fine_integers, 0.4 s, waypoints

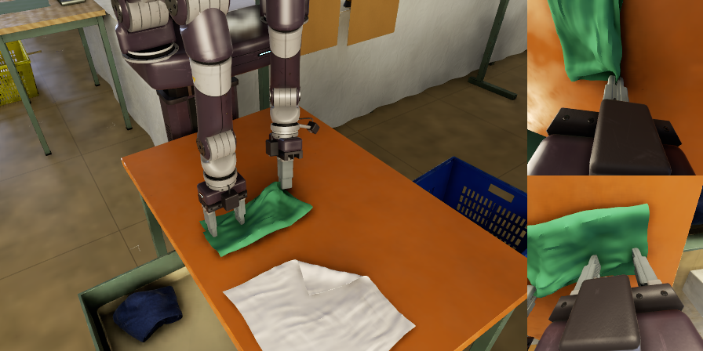R 369 -187 814, 0 0 -100, -1 -100 0, 60. L 334 2 822, 29 -19 -94, -94 14 -32, 2. Base. Camera 992 -461 1481, -67 41 -62, 54 84 -3
36893,-18720,81445,31389,-104,63,5992,33377,201,82157,-19354,22943,-5155,180,0,0,0

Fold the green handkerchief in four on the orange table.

36892,-18787,81245,31404,-102,91,6022,33309,306,82087,-19339,22947,-5014,1980,-8,1,0
